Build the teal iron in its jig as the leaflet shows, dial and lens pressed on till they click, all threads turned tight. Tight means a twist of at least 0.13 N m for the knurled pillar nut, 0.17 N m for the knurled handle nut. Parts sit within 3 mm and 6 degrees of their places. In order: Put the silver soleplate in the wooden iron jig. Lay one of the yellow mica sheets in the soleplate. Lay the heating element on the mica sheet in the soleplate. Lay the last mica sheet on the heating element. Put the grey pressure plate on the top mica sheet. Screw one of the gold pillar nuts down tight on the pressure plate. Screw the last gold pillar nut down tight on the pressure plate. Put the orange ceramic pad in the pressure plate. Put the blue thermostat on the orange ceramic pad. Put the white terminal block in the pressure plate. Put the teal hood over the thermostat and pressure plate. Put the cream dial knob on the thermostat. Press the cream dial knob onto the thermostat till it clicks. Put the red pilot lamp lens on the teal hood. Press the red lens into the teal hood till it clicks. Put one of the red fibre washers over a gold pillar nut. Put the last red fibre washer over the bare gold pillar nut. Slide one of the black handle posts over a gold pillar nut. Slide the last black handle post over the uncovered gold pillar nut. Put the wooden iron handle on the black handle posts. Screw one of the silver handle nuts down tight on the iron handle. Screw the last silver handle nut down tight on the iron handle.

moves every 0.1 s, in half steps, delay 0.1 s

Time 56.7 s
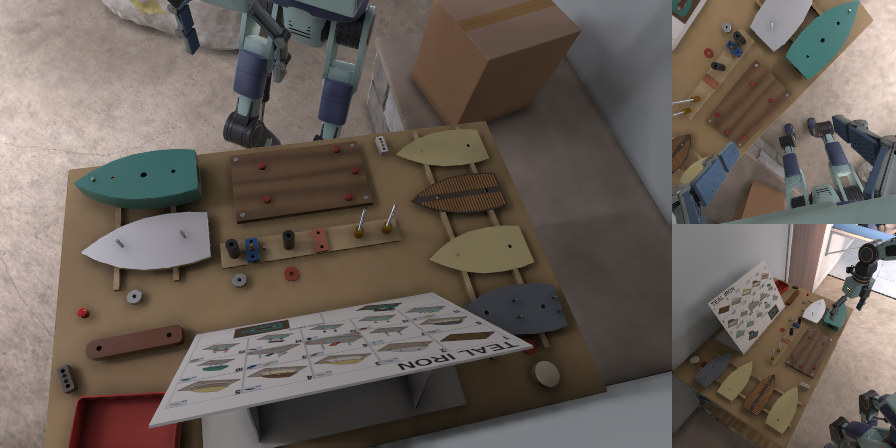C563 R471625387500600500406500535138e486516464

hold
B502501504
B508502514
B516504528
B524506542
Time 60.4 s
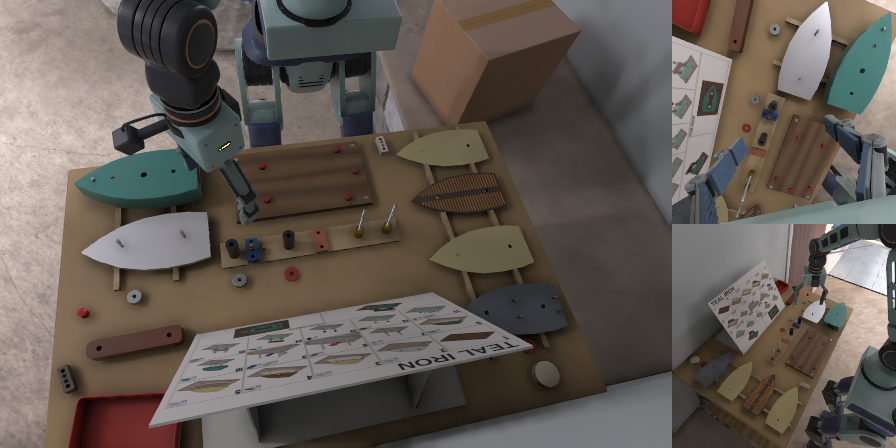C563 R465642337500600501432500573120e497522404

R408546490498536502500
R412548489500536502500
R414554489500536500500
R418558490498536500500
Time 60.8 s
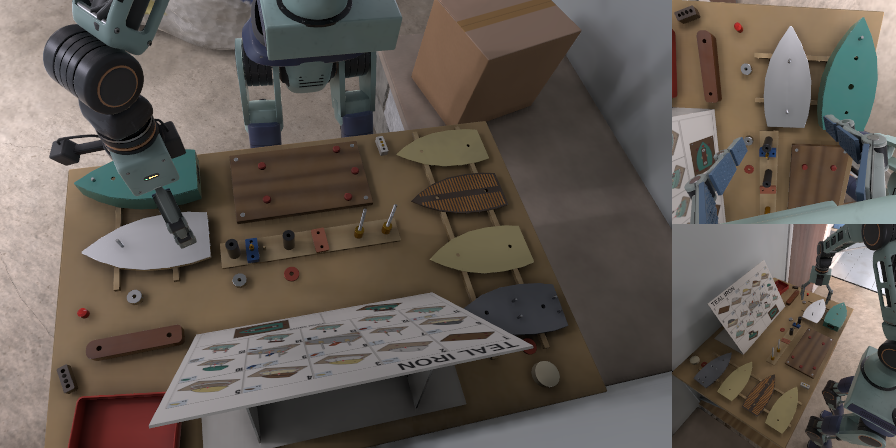C563 R445653335500600501455499589120e489531392

R431564491498536502500
R446566495498534502500
R471546496498520500500
R492520500
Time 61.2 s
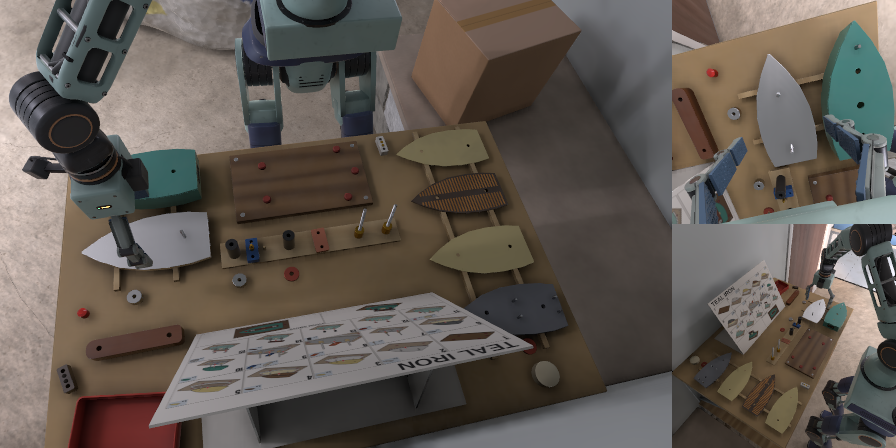C563 R431667333501600501479499598120e481542382

R502506500
hold
R500500500
hold
hold
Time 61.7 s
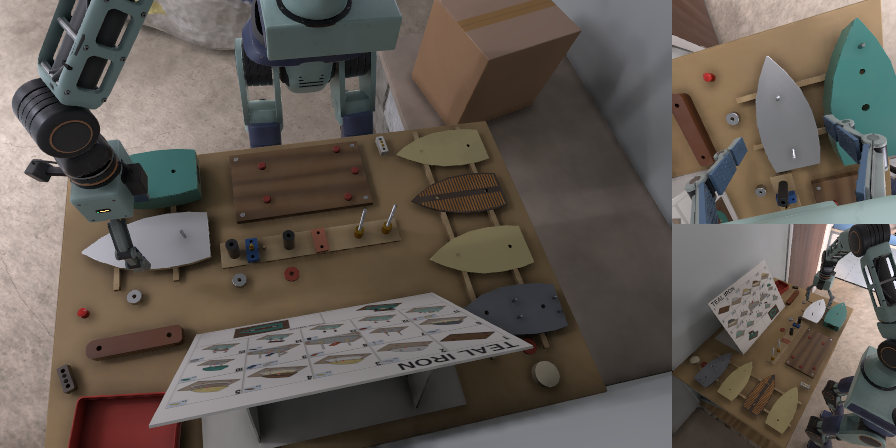C563 R431668333500600500480500598120e479544381

hold
R504530499
R506558499500502502500
R502558500
R502542500
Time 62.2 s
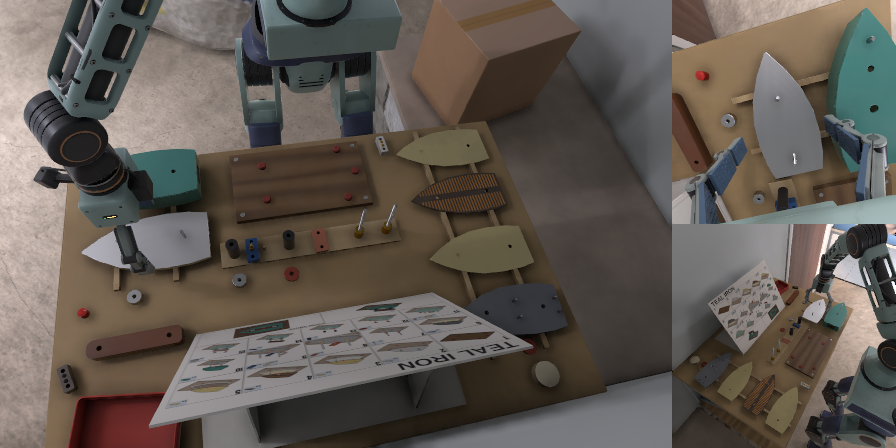C563 R431674333500600500480500598120e479547379

R500522500
hold
hold
hold
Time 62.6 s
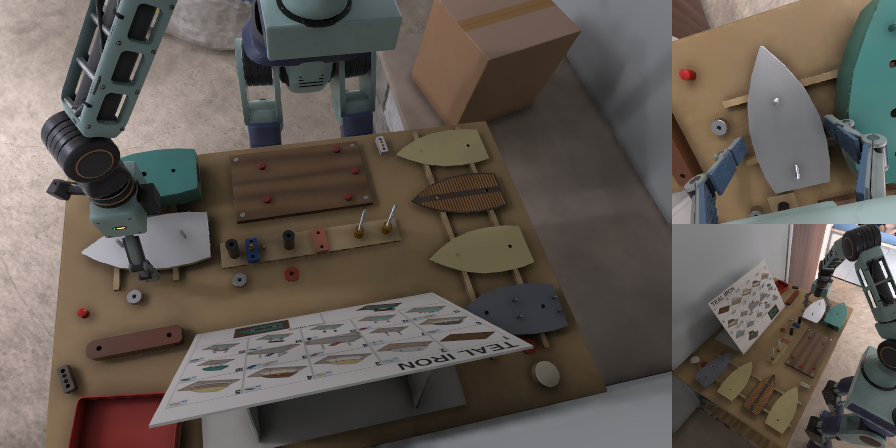C563 R431680333499600500481500598120e478550377

hold
R500500502500500500479
hold
hold
hold
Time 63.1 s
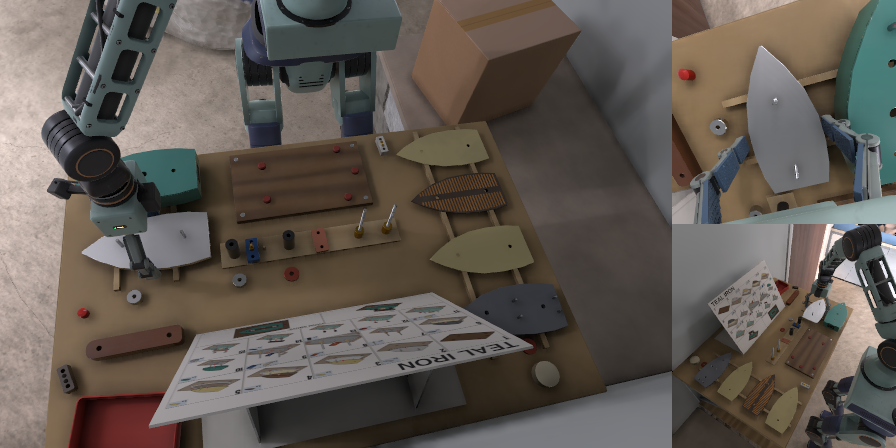C563 R431680333499600500481500598109e478550377

hold
hold
R500498498
R500478498500500498490
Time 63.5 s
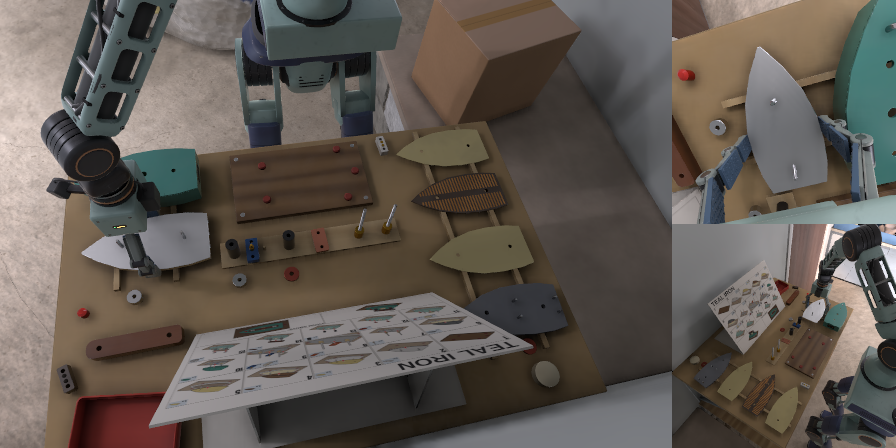C563 R431680333499600501481499598107e478550377

R500456498
R498438500
R507432503
R532436518
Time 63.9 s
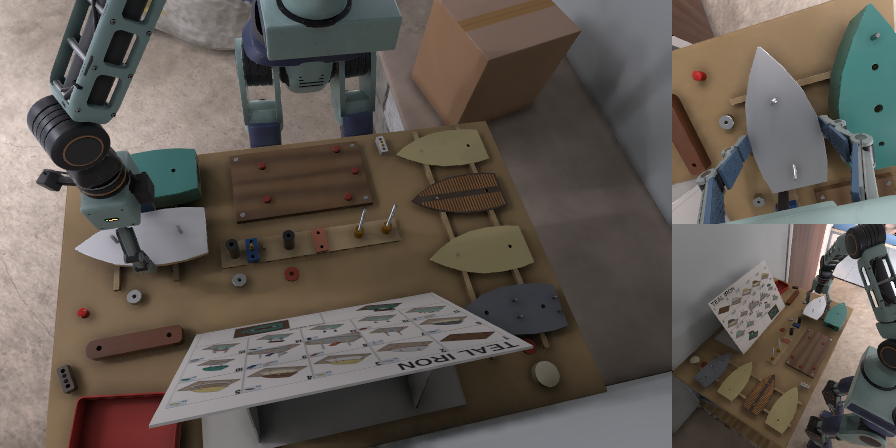C563 R431672333500600500481500598106e479546379

R562446536500500502500
R585464548
R592480553
R592494553
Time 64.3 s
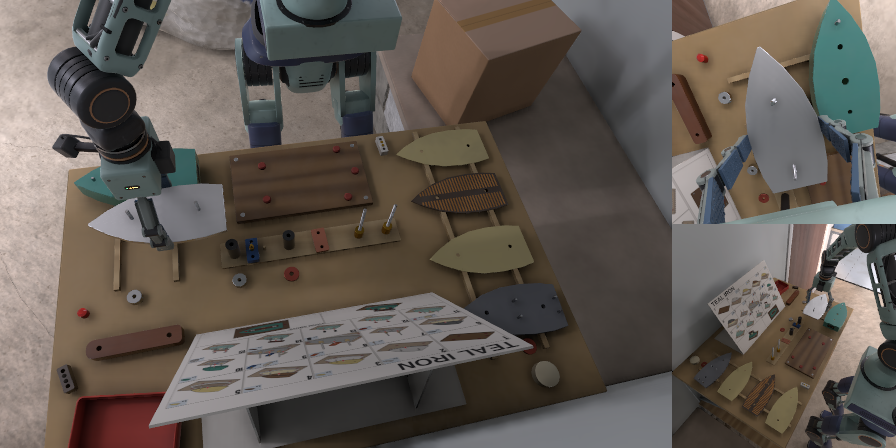C563 R443661340499600499481500598106e489533389

R592500551
R594502552
R592506553
R592510553
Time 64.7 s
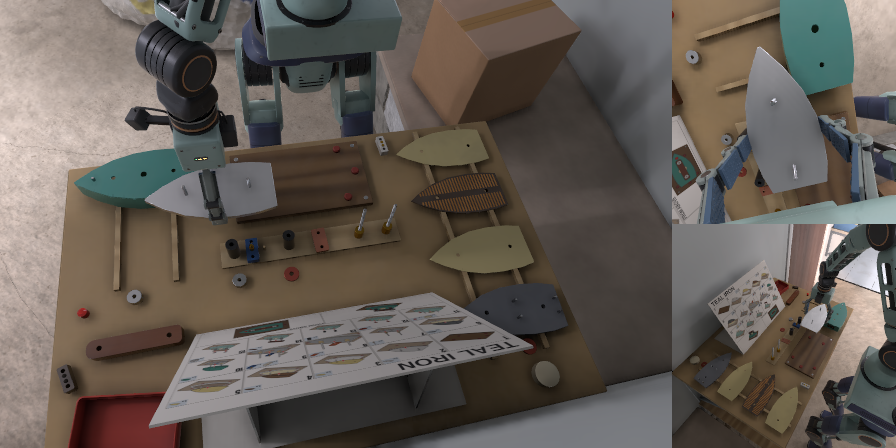C563 R464661351499600500481500598106e499525399

R595514554
R590518553
R588526550
R578538543
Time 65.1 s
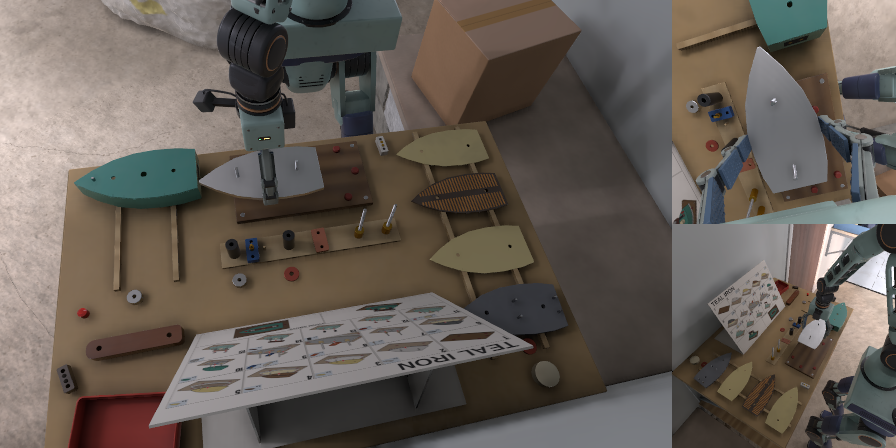C563 R484665364499600500481500598106e506521406

R565546538502500500500
R537534521
R511516506
hold
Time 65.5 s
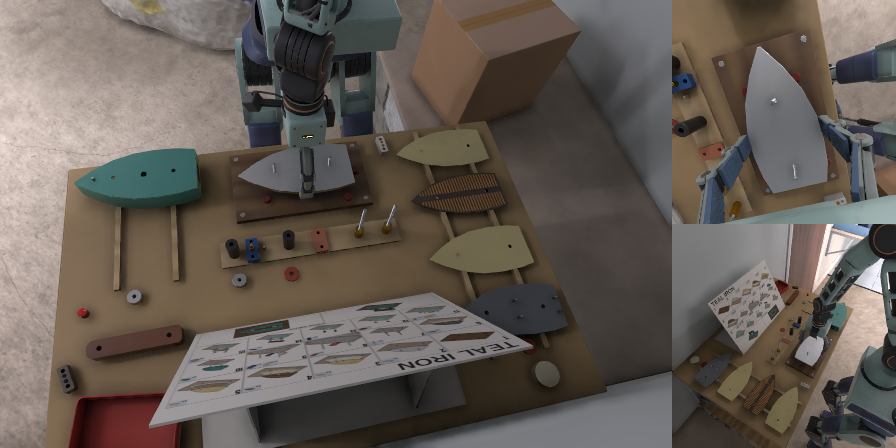C563 R498674371498600500481499598106e511523403

hold
R500498500
hold
R500500500
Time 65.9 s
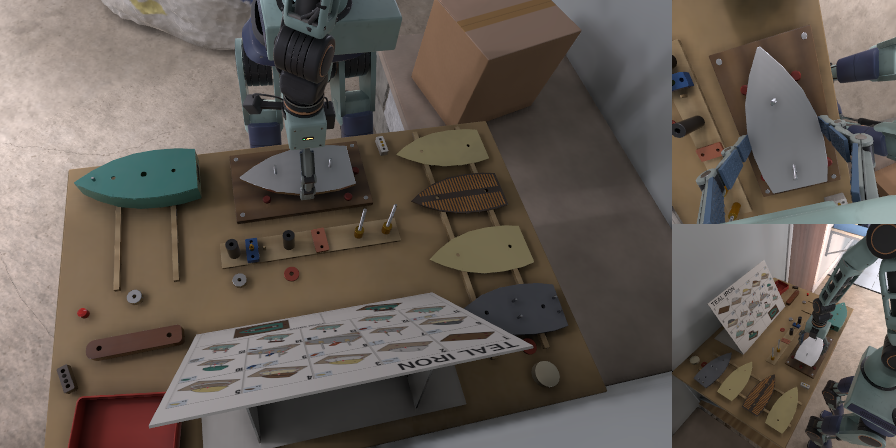C563 R498674371499600500481499598106e511523403

R502506500
R502512500500500498500
R502512500
R502510500
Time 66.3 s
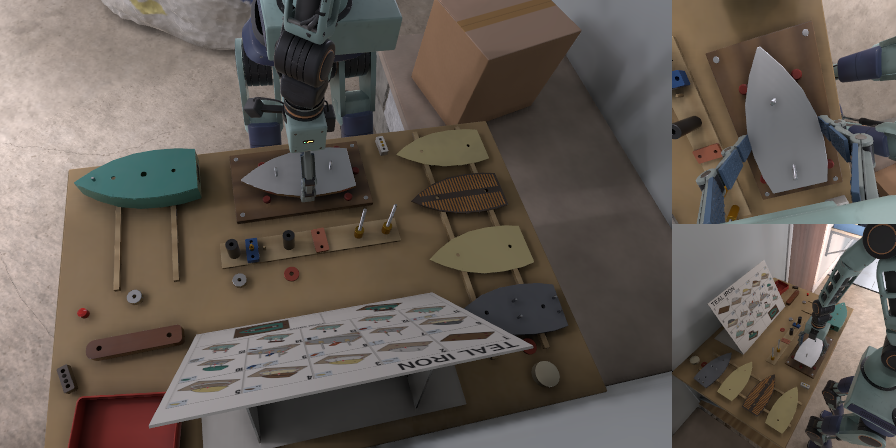C563 R498677371500600500481500598106e510524401

R502512500
R500512500
R500506500
hold
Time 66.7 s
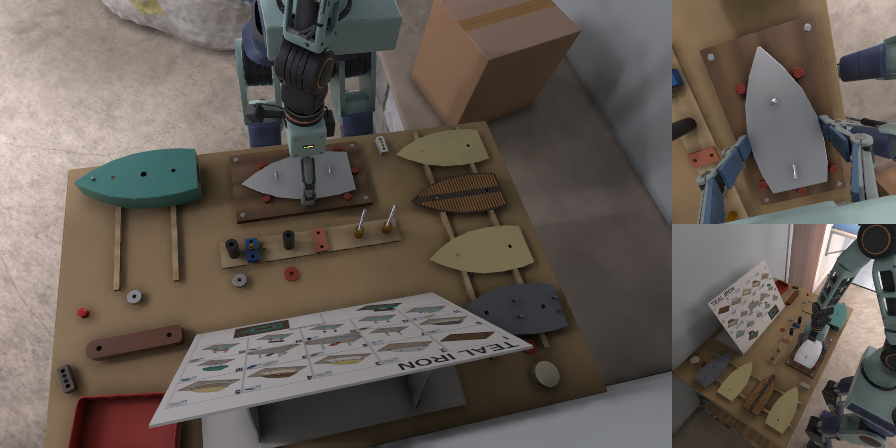C563 R498679371500600501481499598106e509526397

hold
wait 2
R500502502500500500512
hold
R500500500
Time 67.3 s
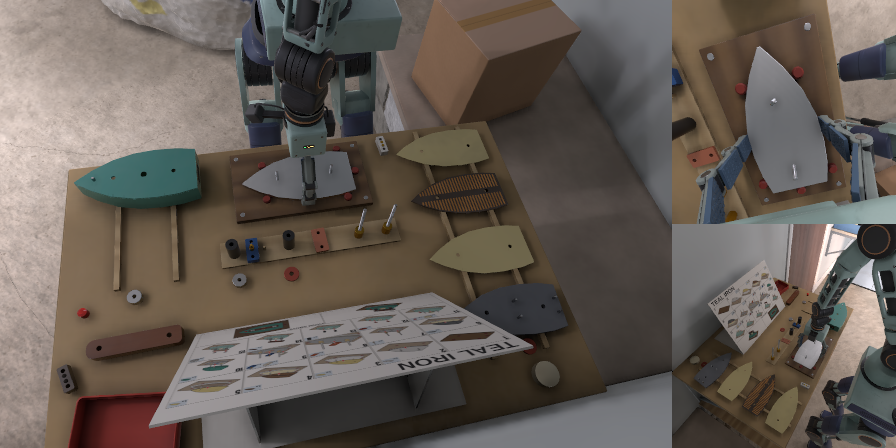C563 R498679371500600500481499598108e509526397

hold
R500490500
R500472500
R520454506
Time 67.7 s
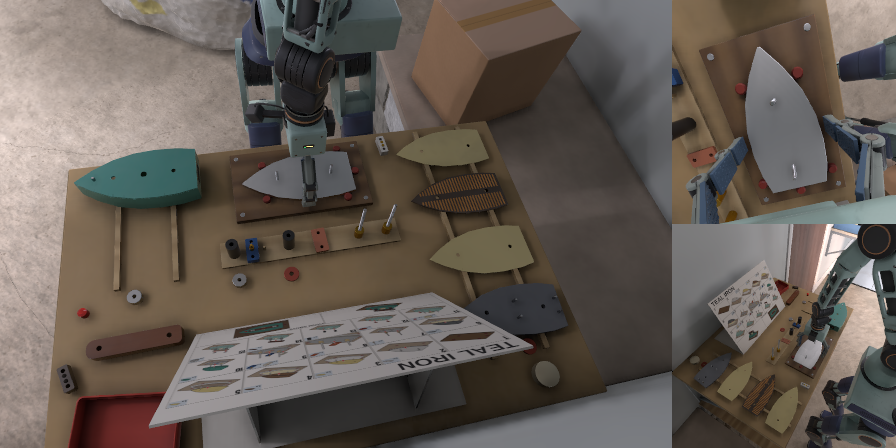C563 R498679371500600500481500598119e509526398

R552444516
R582450522500500500486
R597464527500502500500
R604476530
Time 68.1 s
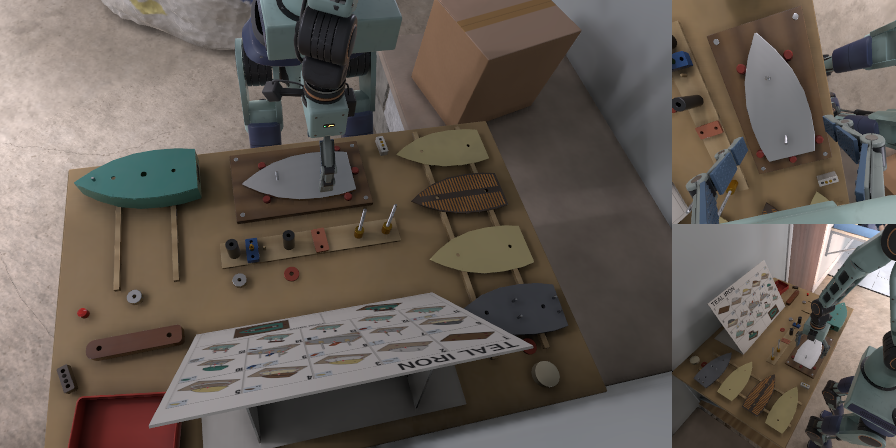C563 R509668374500600500481500598117e516519413

R604484530
R608488531
R606492530
R606494530500502498500
